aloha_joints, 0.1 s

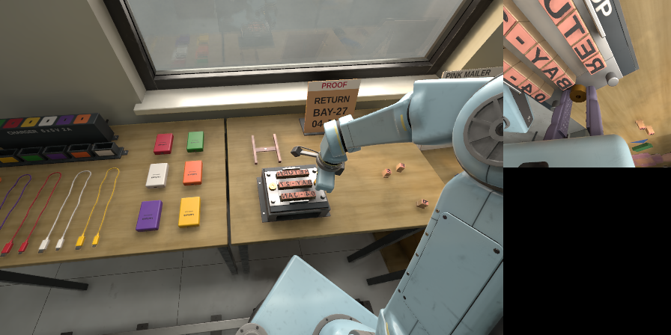R joints -31 25 10 120 -18 41 103, 388 272 84, 1 1 -100, 92 40 1, 22. Torso joints 501. Base. Camera -4 230 628, 45 35 -82, 62 -78 0
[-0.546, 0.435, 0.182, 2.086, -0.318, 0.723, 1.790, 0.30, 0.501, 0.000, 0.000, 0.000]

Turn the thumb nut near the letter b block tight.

[-0.604, 0.423, 0.099, 2.095, -0.261, 0.718, 2.131, 0.44, 0.501, 0.000, 0.000, 0.000]
